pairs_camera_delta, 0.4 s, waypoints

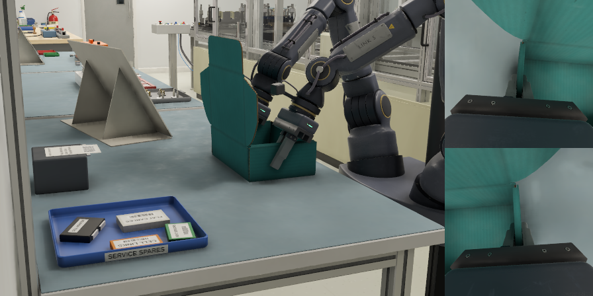R 34 -13 1537, -46 89 5, -36 -23 91, 12. L 117 32 1311, -48 88 4, -35 -23 91, 8. Base. Camera 397, 0 -97 -25

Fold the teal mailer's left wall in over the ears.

R: position x=-2 y=+4 z=+2 rotation rx=-0.1 ry=-0.1 rz=+0.7 grip=-1 | L: position x=+0 y=+20 z=+4 rotation rx=+0.2 ry=+0.1 rz=-0.5 grip=-1 | base forward=+0 left=+0 turn_left=+0.0
